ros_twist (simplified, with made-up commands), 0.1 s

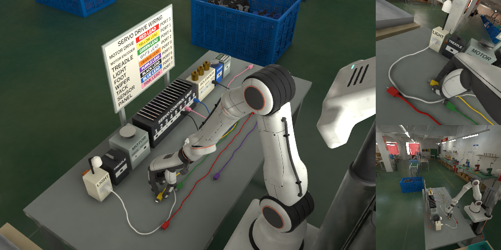R 511 7 22, -5 26 -96, 99 15 -1, 1, tips 21 51 177, 22 84 179, 9 62 105, -14 57 94, -30 56 84. Base. Camera -9 609 1095, 40 -62 -67, -84 -54 -1

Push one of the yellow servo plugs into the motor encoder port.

twist: {linear: {x: -0.001, y: -0.002, z: 0.009}, angular: {x: 0.00, y: 0.00, z: 0.00}}
gripper: {position: 0.000}
thumb: {thumb_x: 0.006, thumb_y: 0.053, thumb_z: -0.023}
index: {index_x: 0.011, index_y: -0.046, index_z: -0.020}
middle: {middle_x: 0.004, middle_y: 0.001, middle_z: -0.012}
ring: {ring_x: 0.000, ring_y: 0.000, ring_z: 0.000}
little: {little_x: 0.000, little_y: 0.005, little_z: -0.010}
cmd_vel: {linear: {x: 0.000, y: 0.000}, angular: {z: 0.00}}
